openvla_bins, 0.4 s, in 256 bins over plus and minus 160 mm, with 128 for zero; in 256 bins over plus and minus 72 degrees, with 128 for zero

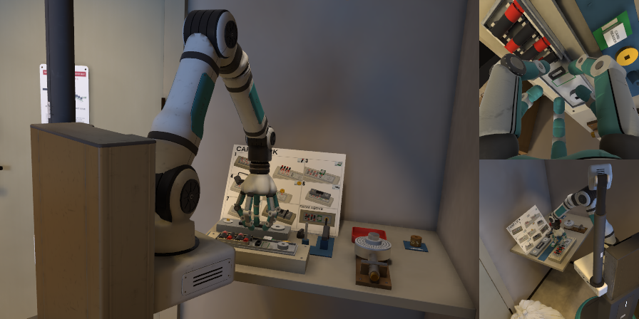R 53 188 1310, -3 100 8, 96 5 -26, 50, tips 0 -33 147, 31 -10 146, 19 27 147, -19 27 146, -31 -10 147. Base. Camera 528, 5 -98 -19

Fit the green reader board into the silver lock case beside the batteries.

139 124 153 135 51 121 82 128 128 128 128 128 128 128 128 128 128 128 128 128 128 128 128 128 128
